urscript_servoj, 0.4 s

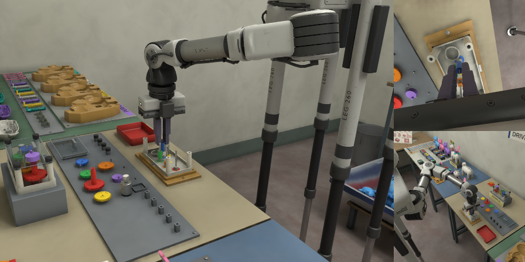R joints -58 101 98 127 85 77 27, 621 -32 57, 0 0 -100, -100 10 0, 11. Torso joints 619. Base. Camera 1036 792 457, -50 -78 -38, -85 53 3
servoj([-1.0112, 1.7689, 1.7079, 2.2217, 1.4913, 1.3427, 0.4787])
rq_move(230)
set_torso([0.619])
set_base([0.000, 0.000, 0.0000])

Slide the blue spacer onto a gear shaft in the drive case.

servoj([-1.0048, 1.7556, 1.7356, 2.2205, 1.5197, 1.3289, 0.4674])
rq_move(255)
